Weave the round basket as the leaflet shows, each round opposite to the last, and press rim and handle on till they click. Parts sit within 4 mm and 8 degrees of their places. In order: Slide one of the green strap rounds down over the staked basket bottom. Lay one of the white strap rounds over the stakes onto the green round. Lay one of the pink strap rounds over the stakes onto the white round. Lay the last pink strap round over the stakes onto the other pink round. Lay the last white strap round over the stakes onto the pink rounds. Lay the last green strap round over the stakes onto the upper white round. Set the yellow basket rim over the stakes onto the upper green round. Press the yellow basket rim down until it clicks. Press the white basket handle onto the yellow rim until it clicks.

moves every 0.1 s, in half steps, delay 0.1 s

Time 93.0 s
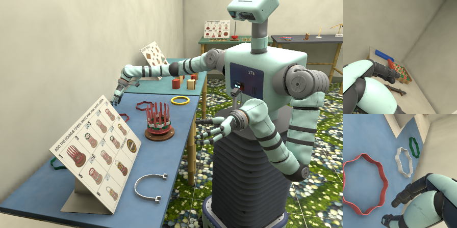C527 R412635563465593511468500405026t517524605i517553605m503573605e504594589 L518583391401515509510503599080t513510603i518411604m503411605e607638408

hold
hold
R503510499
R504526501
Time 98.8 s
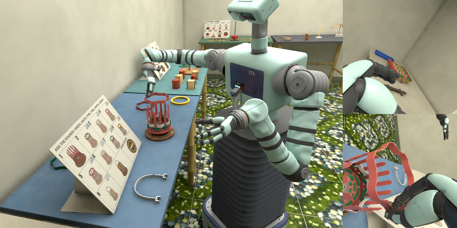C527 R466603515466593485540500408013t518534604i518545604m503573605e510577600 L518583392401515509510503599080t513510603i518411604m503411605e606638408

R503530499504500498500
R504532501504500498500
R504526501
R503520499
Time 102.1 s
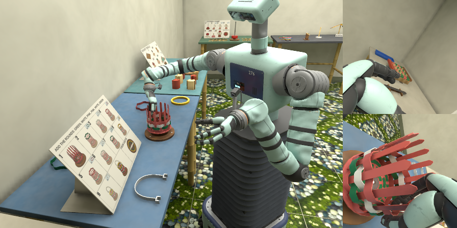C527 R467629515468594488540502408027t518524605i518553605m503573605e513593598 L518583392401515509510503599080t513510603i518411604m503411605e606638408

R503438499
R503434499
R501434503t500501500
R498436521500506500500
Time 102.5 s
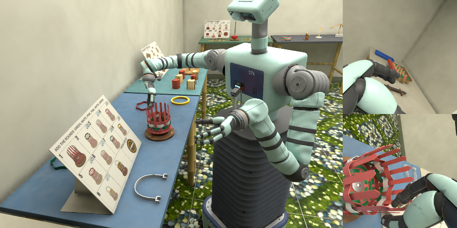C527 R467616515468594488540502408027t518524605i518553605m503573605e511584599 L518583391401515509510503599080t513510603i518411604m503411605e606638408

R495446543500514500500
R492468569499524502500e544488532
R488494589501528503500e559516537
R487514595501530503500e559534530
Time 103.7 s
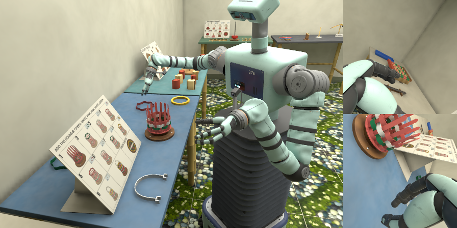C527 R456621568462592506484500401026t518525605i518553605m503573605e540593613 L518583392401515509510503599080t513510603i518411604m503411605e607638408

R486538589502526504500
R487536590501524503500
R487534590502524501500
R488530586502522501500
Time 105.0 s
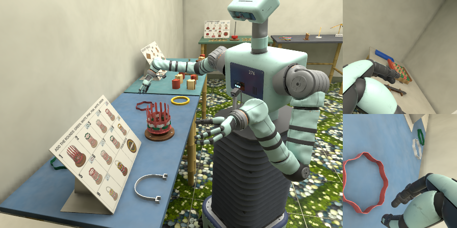C527 R449635606464591519454500411026t518525605i518553605m503573605e545600611 L518583391401515509510503599080t513510603i518411604m503411605e607638408

R503510499
R503526499500502500500
R503538499
R503546499500502500500
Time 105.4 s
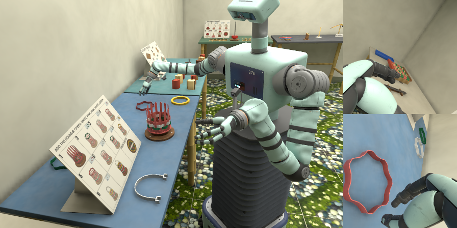C527 R449640607464591519454500411026t518525605i518553605m503573605e545602610 L518583392401515509510503599080t513510603i518411604m503411605e607638408

R503544499
R504538501
R504528498
R503518499
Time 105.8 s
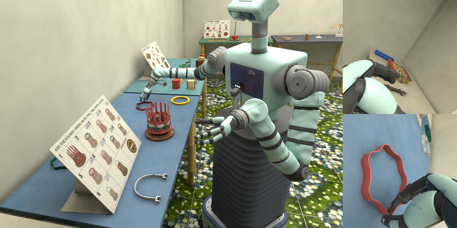C527 R449650607464592519453500412026t518525605i518553605m503573605e545608607 L518583392402515509510503599080t513510603i518411604m503411605e607638408

R503510499
R503506499
hold
hold
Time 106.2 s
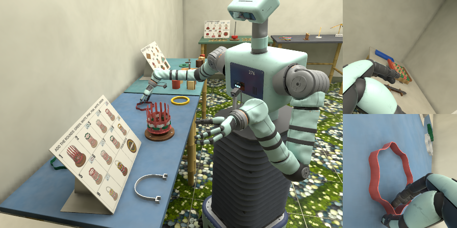C527 R449653607464591519453500412026t518525605i518553605m503573605e545609606 L518583392401515509510503599080t513510603i518411604m503411605e607638408

hold
Rt499505500i501496500
hold
Rt499505500i500496499
Rt500506499i499495498
Rt501507499i499495498
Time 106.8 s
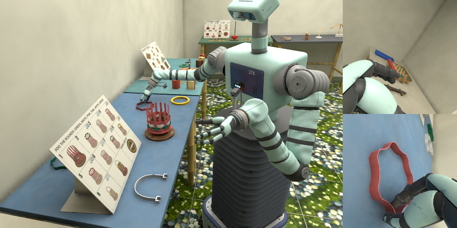C527 R449653607464591519453500412020t517529605i518550605m503573605e545609606 L518583392401515509510503599080t513510603i518411604m503411605e607638408

hold
Ri500497499
Rt500504499
Rt501503499
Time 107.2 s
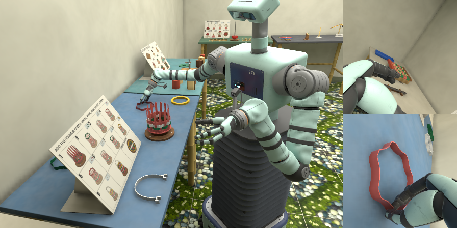C527 R449653607464591519453500412013t518534604i518546604m503573605e545609606 L518583392401515509510503599080t513510603i518411604m503411605e607638408

Ri501498500
Rt501502499
hold
Ri499496499
R503486499
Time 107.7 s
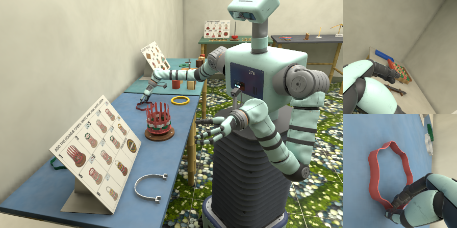C527 R449653607464591519453500412013t518534604i519546604m503573605e545609606 L518583392401515509510503599080t513510603i518411604m503411605e607638408

R503472495
R506450480500498500500
R511430462500494500500
R516422448500490500500
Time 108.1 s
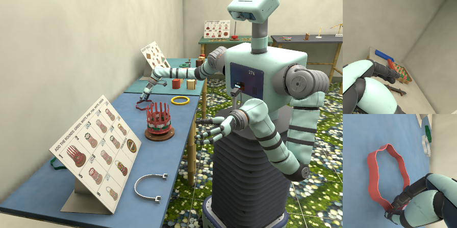C527 R450647605464591519454500411013t518534604i518545604m503573605e546607608 L518583392401515509510503599080t513510603i518411604m503411605e607638408

R517424439500488500500e507474514
R518426435499488502500e504474512
R519428433497488501500
R520430431498488499500
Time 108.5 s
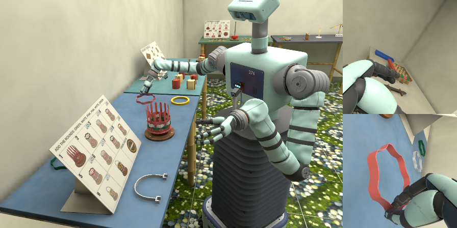C527 R453631592462591517461501408013t518534604i518545604m503573605e548600612 L518583391401515509510503599080t513510603i518411604m503411605e607638408

R519432429500488500500
R519434426500488500500
R520438424498486499500
R521440422497486501500
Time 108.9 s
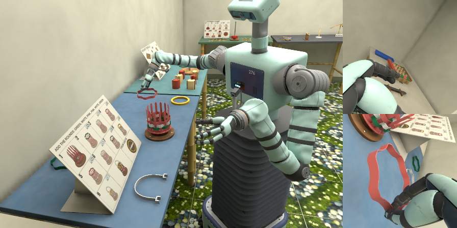C527 R457616576461591514469501405013t518534604i518545604m503573605e546591615 L518583392401515509510503599080t513510603i518411604m503411605e607638408

R520442420497486501500
R521446418498486499500
R523450416500486500500
R522458414499486502500
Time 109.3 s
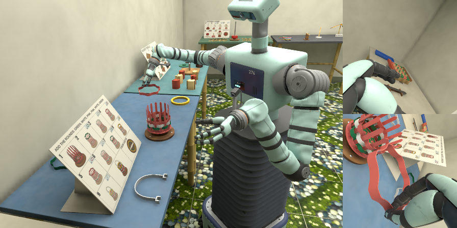C527 R461604558460591509479501402013t518534604i518545604m503573605e540582615 L518583392401515509510503599080t513510603i518411604m503411605e607638408

R523466412497486501500
R525476409498488499500
R525486409498488499500
R522502414497488501500
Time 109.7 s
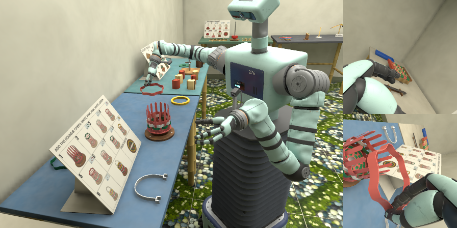C527 R467597539460591506488501401013t518534604i518545604m503573605e531573613 L518583392401515509510503600080t513510603i518411604m503411605e607638408

R520518424499490502500
R516524444
R513522463497496501500
R507512483
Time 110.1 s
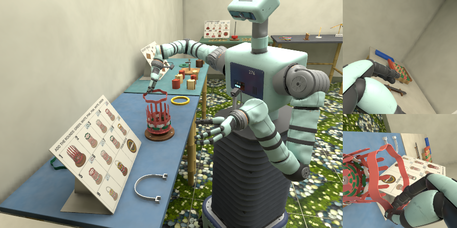C527 R471601522459591503495501400013t518534604i518545604m503573605e522563608 L518583391401515509510503600080t513510603i518411604m503411605e607638409

R503502495
hold
hold
R502510501494498498500
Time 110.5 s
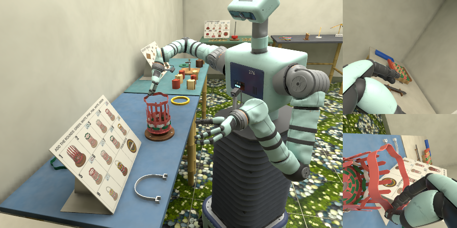C527 R471603520459591502496500400013t518534604i518545604m503573605e521562607 L518583392401515509510503599080t513510603i518411604m503411605e607638409

R502526501487496498500
R503534502487496498500
R503534502489496498500
R502528501494498498500
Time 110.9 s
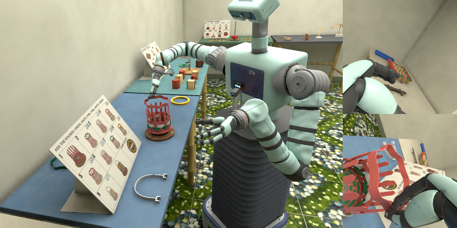C527 R471607520460592495498494400013t518534604i518545604m503573605e523568609 L518583391402515509510503599080t513510603i518411604m503411605e607638408

R503520499
R504518498
R504520498
R504532501
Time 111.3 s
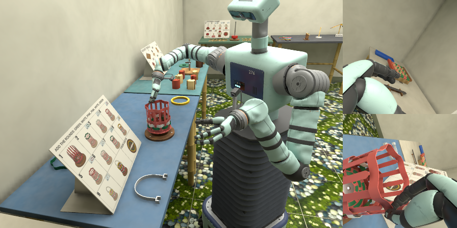C527 R471615520461592491499490401013t518534604i518545604m503573605e523571609 L518583391401515509510503599080t513510603i518411604m503411605e607638408

R503540502
R503540499
R503534499
R503522499
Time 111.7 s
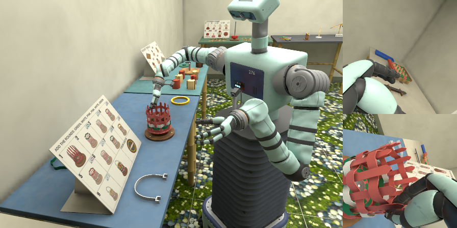C527 R471623520461592491499490401013t518534604i518545604m503573605e523576609 L518583392402515509510503599080t513510603i518411604m503411605e607638408

R503510499
hold
hold
hold
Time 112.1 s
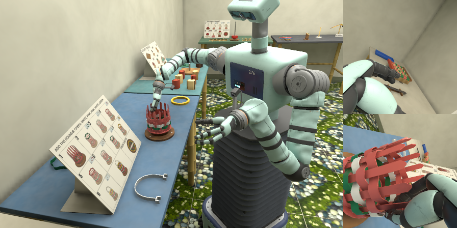C527 R471627520461592491499490401013t518534604i518545604m503573605e523578609 L518583392401515509510503599080t513510603i518411604m503411605e607638408

Rt503498499i499502500
Rt505498499
Rt505498499i499502500
Rt505497499i500502500
Rt503496500i501502500
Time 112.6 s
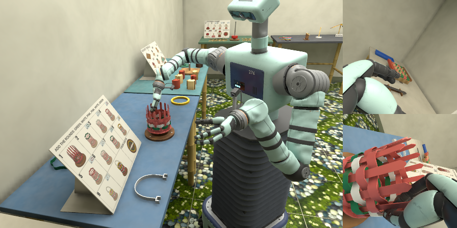C527 R471627520461592491499490400016t521531604i517547604m503573605e523578609 L518583391402515509510503599080t513510603i518411604m503411605e607638408

Rt501495500i501502500
Rt496493501i501502500
R503498499t495495501i500502500
Rt496498501i500503500
